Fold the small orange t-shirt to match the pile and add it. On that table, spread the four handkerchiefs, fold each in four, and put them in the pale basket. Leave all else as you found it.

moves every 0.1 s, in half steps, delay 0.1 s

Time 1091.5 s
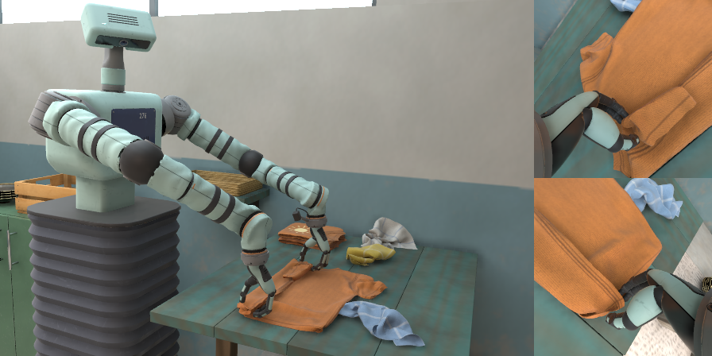C510 R494624528456588520580548464032t513517605i518561605m503562605e436535502 L535622604456588520420452536031t513482604i518439605m504439605e487556659

R507498492489500479500 L510494495491500479500
R514498491489500474500e500488496 L516494493489500474500
R518498488487500472500 L519496490487500472500
R520496488489500474500 L521492489487500473500
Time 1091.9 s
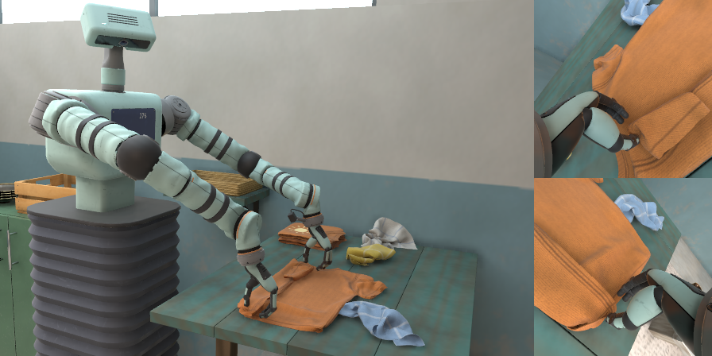C510 R498624525474596511588529461032t513517605i518561605m503562605e435532500 L539622602474596512412471539031t513482604i518439605m504440605e485558664

R519492490490500477500 L521488489489498474500
R519484490492500477500 L521482489490496475500
R519474490491500479500 L520472488490496477500
R521468489490500481500 L520464486490496477500
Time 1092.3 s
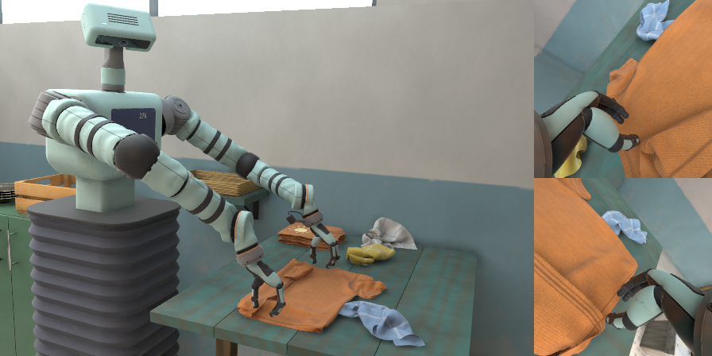C510 R504621523490599504591511460032t513517605i518561605m503562605e434531498 L545619599492600504408491538031t513482604i518439605m504440605e484559667

R523466490493500484500 L525462484493494480500
R525462490494500487500 L528460483493494484500
R529458492495500490500 L528458479494492487500
R533454492495500490500 L529454475496492488500
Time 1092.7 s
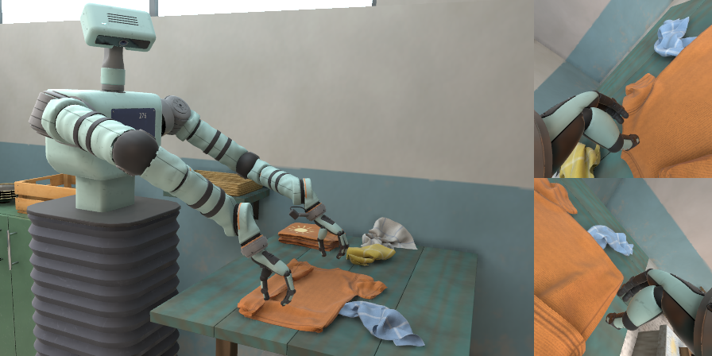C510 R510613521501600500591499459032t513517605i518561605m503562605e434529498 L552610595505600498406505534031t513482604i518439605m504440605e485558665

R533452492495500490500e512476509 L530450473498492489500
R533450493497500490500 L529450475497492490500
R527458498498500493500 L523458479497494492500
R518470498498500495500 L515470484498496493500
